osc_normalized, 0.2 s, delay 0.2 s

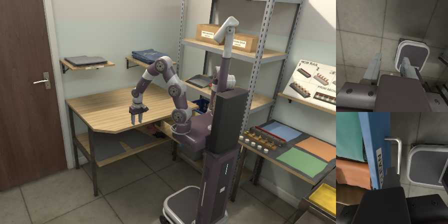R 245 -265 781, 26 0 -97, -95 -18 -25, 0. L 352 331 951, 4 0 -100, 0 -100 0, 45. Base. Camera -908 1114 1744, 69 -58 -43, -62 -78 6

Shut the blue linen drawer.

[0.002, 0.000, -0.012, 0.000, 0.000, 0.000, 1.00, 0.000, 0.000, 0.000, 0.000, 0.000, 0.000, 0.05, 0.000, 0.000, 0.000]
